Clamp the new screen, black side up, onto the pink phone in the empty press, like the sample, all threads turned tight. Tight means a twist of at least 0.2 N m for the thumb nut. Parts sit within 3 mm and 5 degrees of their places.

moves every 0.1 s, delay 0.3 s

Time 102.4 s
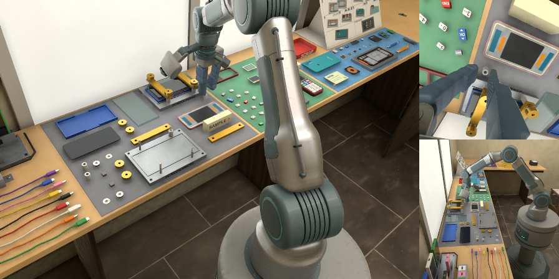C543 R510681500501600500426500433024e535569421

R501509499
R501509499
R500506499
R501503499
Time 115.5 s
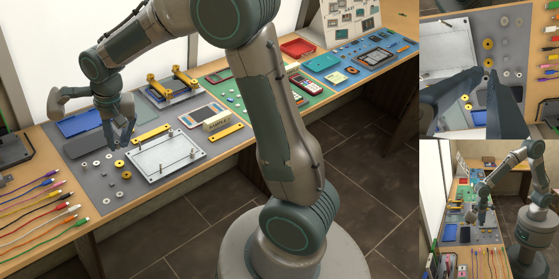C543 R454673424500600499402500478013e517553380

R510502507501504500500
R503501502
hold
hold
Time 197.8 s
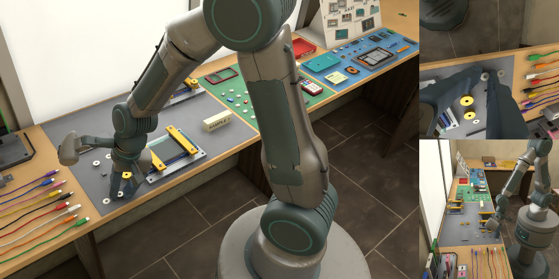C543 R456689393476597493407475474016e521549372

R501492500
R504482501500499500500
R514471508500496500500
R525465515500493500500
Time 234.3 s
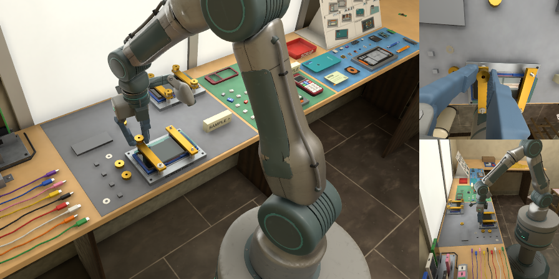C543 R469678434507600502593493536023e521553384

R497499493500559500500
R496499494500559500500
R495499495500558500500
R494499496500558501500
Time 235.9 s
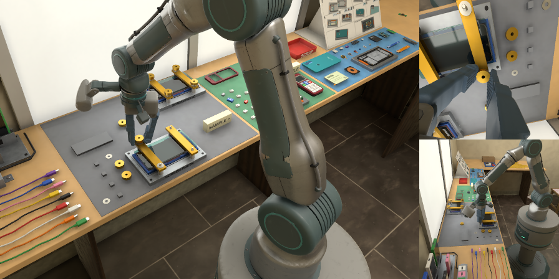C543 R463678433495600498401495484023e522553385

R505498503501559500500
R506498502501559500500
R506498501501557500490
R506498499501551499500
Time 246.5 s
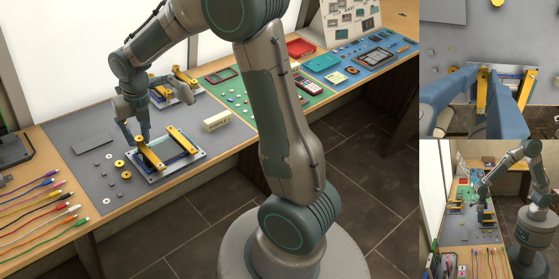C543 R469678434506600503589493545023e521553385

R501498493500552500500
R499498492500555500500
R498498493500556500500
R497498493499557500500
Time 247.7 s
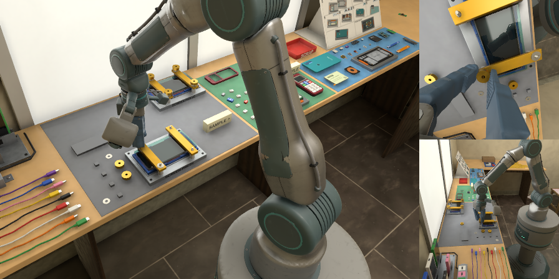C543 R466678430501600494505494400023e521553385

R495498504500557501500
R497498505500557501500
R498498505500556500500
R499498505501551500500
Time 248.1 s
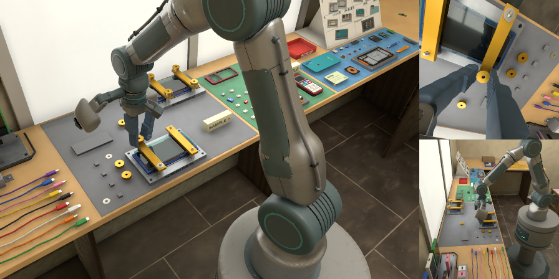C543 R464678431496600496423495437023e521553385

R500498504501542501500
R500498502501525501500
hold
hold
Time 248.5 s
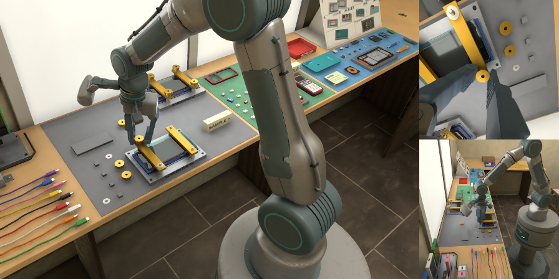C543 R463678434495600500401495510025e521553385

hold
hold
R499498499500500500510
R499498499500500500508
hold
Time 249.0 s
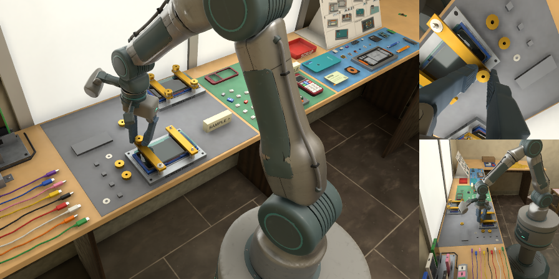C543 R463678434495600502405495531024e522552385

hold
hold
hold
R499498500
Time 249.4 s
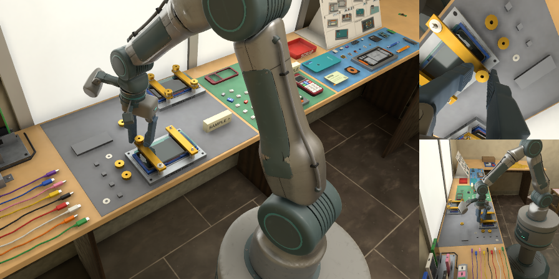C543 R463678434495600502405495531032e522552385

R499497500
R499490500
R500484499
R501484499
R500490500500497500500
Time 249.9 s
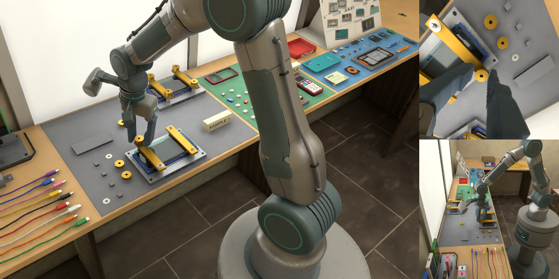C543 R462677435495600502405495531032e522552385

R498495504500487500500
R496498508500477500500
R494499512500469499500
R494499513500465499500
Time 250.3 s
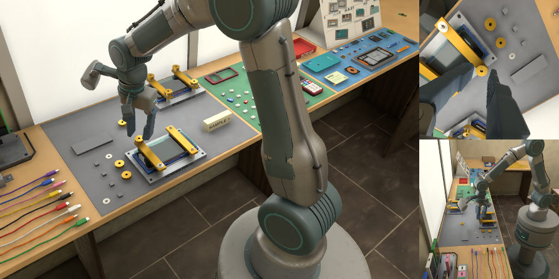C543 R462672435495600502404495527032e524551383

R494498514500463499500
R494499514500462499500
R493499514500462499500
R493499514501463500500
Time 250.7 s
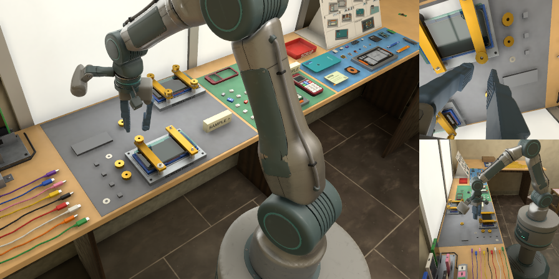C543 R459672440496600499402496480032e521553387

R494498514501463500500
R494498514501463499500
R493499514501463499500
R493501514501463500500
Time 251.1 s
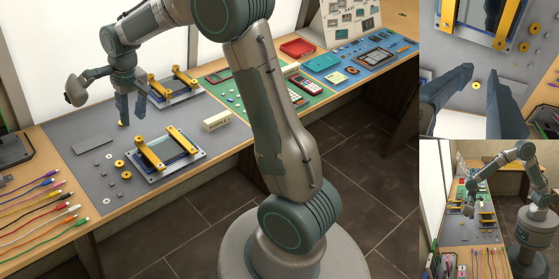C543 R455672447498600498428497431032e517557391

R494510514501462500500
R494519514501463500500
R494524512501467500500
R495522510501473500500
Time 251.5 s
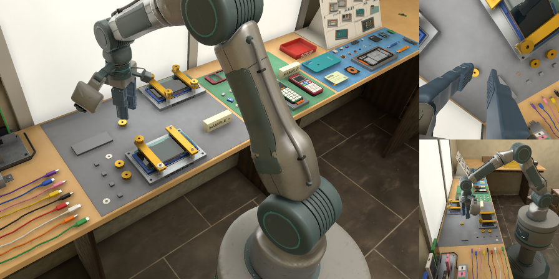C543 R452672453500600498477498403032e513561396

R497514506501482500500
R498505503501491501500
R499500500501497501500
hold
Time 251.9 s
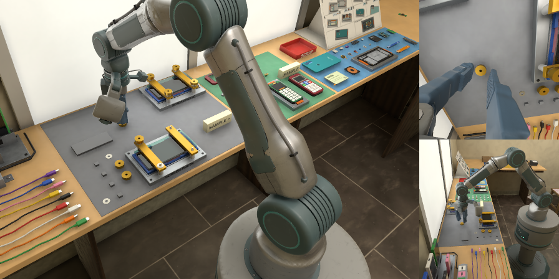C543 R449682458501600499522499403032e508567401

hold
hold
hold
hold
hold
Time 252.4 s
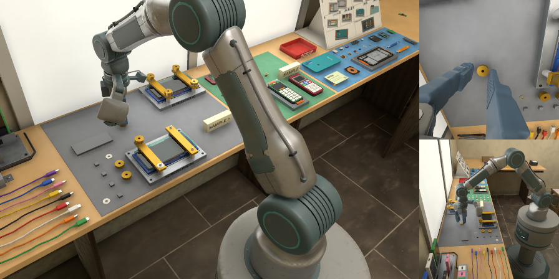C543 R449683459500600499527499404032e507568402

R501501499
R502503500
R501505500
R501507499
R500508498
R501507499
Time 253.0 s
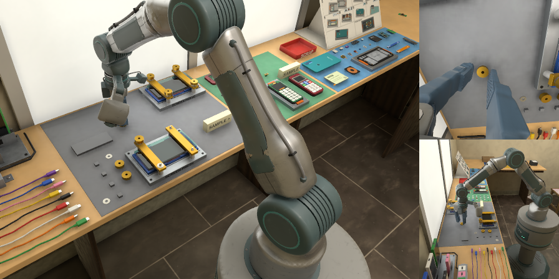C543 R449684459500600500527500404032e507569402

R501505499
R501503499
R500501499
R500500499
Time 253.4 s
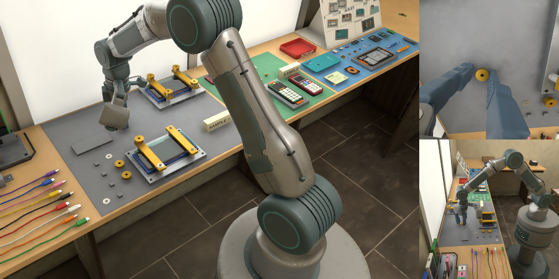C543 R449688459500600500527499404032e506570403

hold
R500499500500500500483
hold
hold
hold
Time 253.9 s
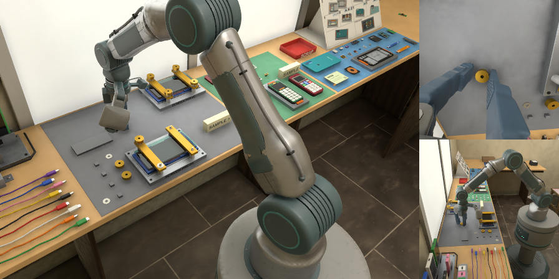C543 R449689459500600500527499404032e506571404

hold
hold
hold
hold
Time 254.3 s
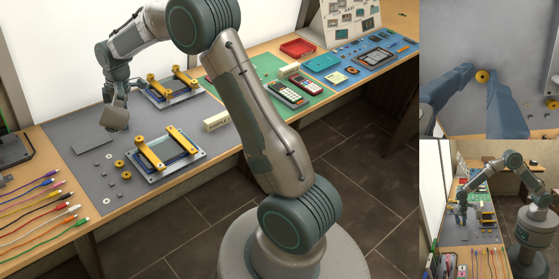C543 R449689459500600499527499404032e506571404

hold
hold
R501489498500499500500
R503478495500496500500
R509466487501486500500
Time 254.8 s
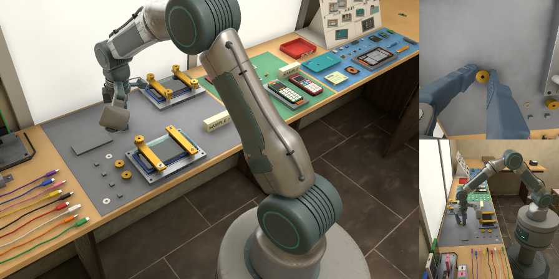C543 R449689459500600499527499404024e506571404

R516462477500476500500
R521468470500470500500
R523480467500466499500
R523490467500465499500
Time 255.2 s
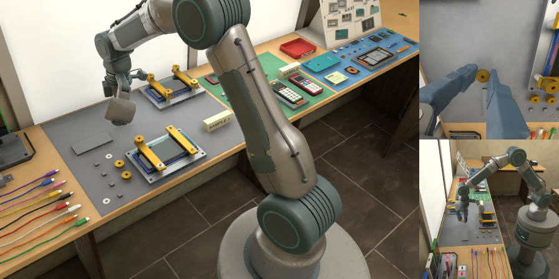C543 R452679456500600500541500409024e509566400

R523496467499465499500
R524499467499465499500
R524499467500464500500
R524499466500464500500
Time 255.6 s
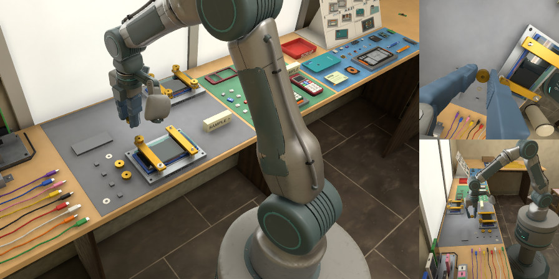C543 R462672443500600500580500440024e519555389

R524499466500465499500
R523499467500465499500
R523499468500466500500
R521502471499469500500
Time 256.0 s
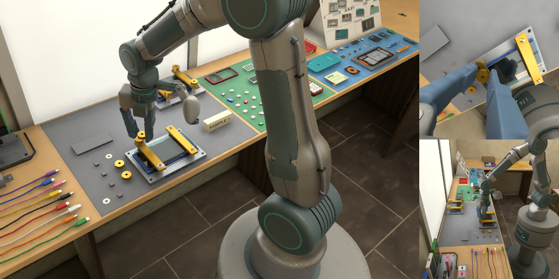C543 R473672429500600500600500490024e528549380

R517505476499474500500
R511506484500483499500
R506504492500491500500
R503502496
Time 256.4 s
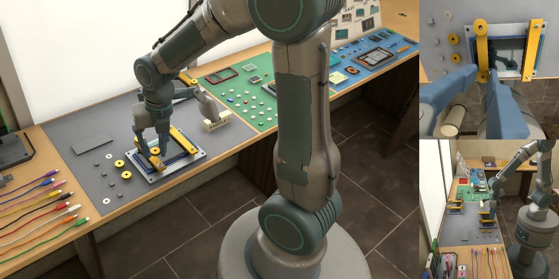C543 R483673416500600500592500538024e536545371

hold
hold
hold
hold
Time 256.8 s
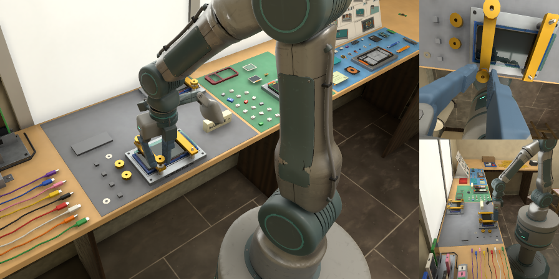C543 R485675413500600500587500549024e538544370

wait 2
R501499500
R501500501
R501501501
R501501500
R501502499
R501502499
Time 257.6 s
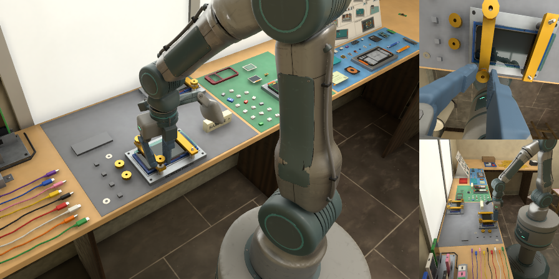C543 R485675414500600500587500549024e538544370

R500502499
hold
R501501500
hold
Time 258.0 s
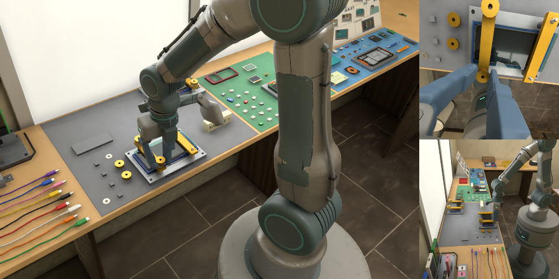C543 R485676414500600500587500549024e537544370

hold
R501499498500517500500
R502499496500535500500
R501499495500548500500
R500499494500556500500
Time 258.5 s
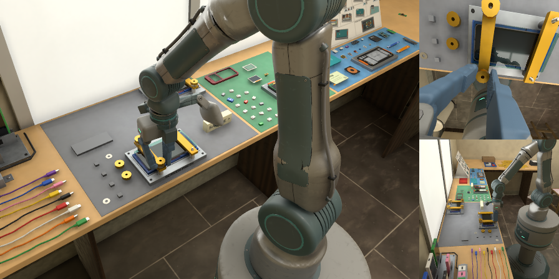C543 R485677414501600500587500549024e537545371

R499499493500559500500
R498499494500559500500
R497499495500558500500
R496499495500558501500
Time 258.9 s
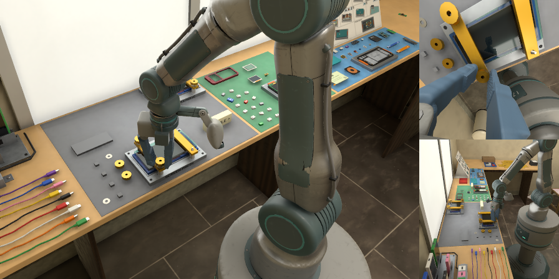C543 R486677412501600500599499484024e537544370

R495499497500559501500
R494499498500559501500
R494499499500558502500
R494499501500558502500
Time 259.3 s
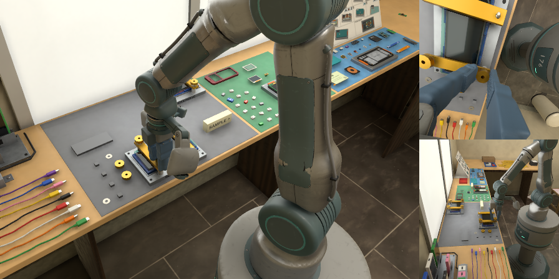C543 R484677409501600500551500414024e537544369

R494499502500559501500
R495499503500559500500
R496499505501558500500
R497499505501558501500
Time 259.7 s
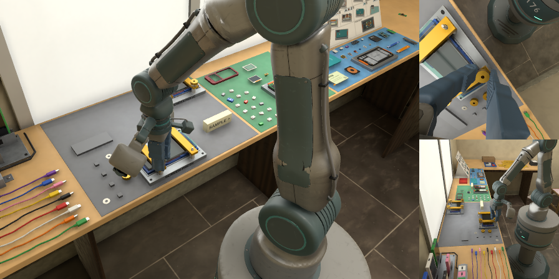C543 R482677409501600499465500406024e535545370

R499499506501559500500
R500499506501559500500
R502499506501559500500
R503499506501558500500
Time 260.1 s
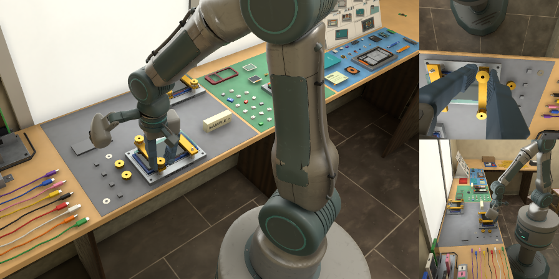C543 R480677411500600499405500467024e534545371

R504499505501558499500
R505499504501558499500
R506499503500559499500
R506499502500558499500
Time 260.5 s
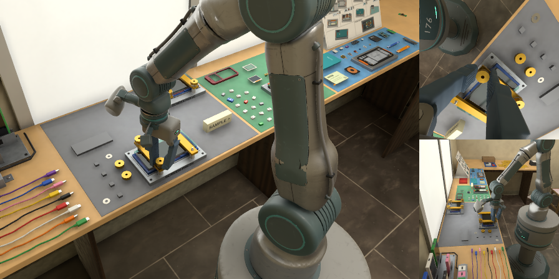C543 R480677413500600499410500543024e534545372

R506499501500551499500
R505499500500542499510
R503499500500525499507
R501499500500509500500
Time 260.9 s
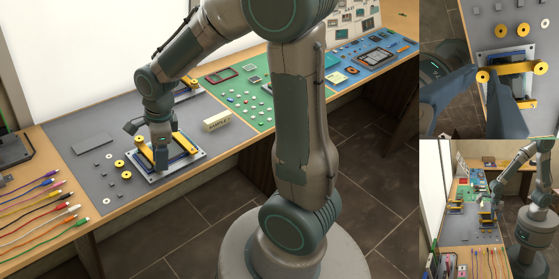C543 R482677415500600500476500597024e535545372

hold
R501499499500497500500
R500499500503482499500
R497499502506465499500
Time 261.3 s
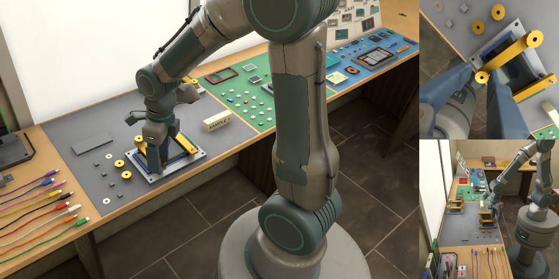C543 R483677415500600500527500596034e535545372

R495499501505452500500
R494499498502445500500
R493499496500442500500
R494499495500441501500
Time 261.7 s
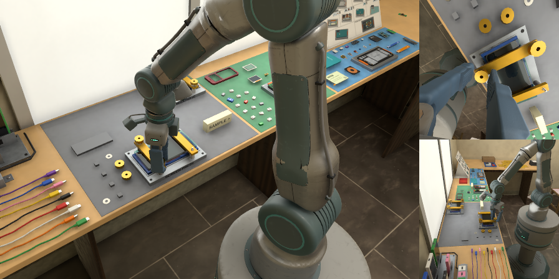C543 R483677416500600504501496600032e535545371

R495499494500441501500
R497498492500442501500
R498499492499442500500
R500499492499441500500
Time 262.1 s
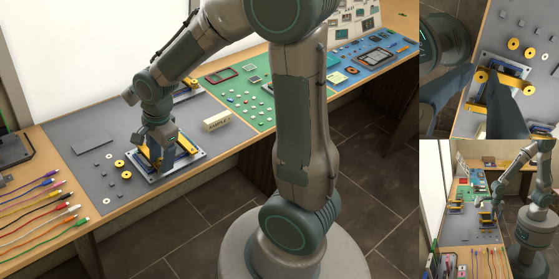C543 R480677415496600504425494566032e535545371

R502499492500441501500
R504499492500441501500
R506499493500441500500
R506499494499441500500
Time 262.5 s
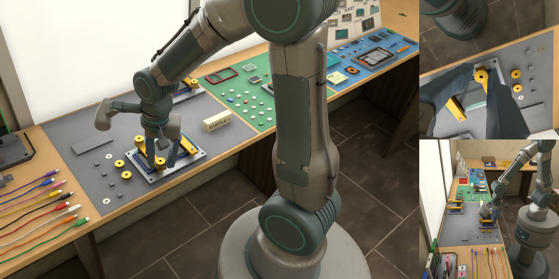C543 R479677411495600499401495484032e535545371

R507499495499441500500
R508499497500442500500
R509499499500442500500
R509499501500441499500
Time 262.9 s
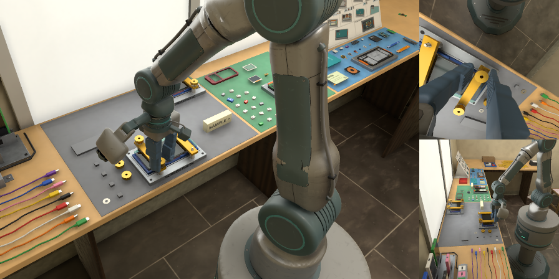C543 R481677409497600495450494413032e535545371

R508499503500441499500
R507499504500441500500
R506499505500441500500
R505499506500441500500
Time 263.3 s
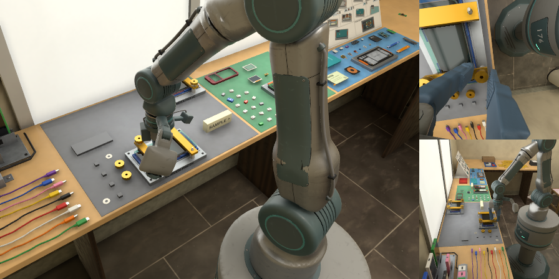C543 R484677409503600494535494407032e535545371

R503499506500442500500
R501499507501443500500
R499499506501449500500
R498499504501458500484
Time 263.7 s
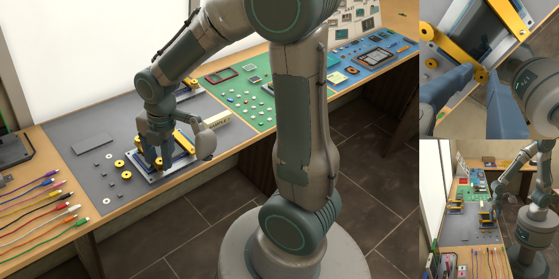C543 R486677411506600497591493459032e535545371

R498499502500476500500
R500498500500492500500
hold
hold
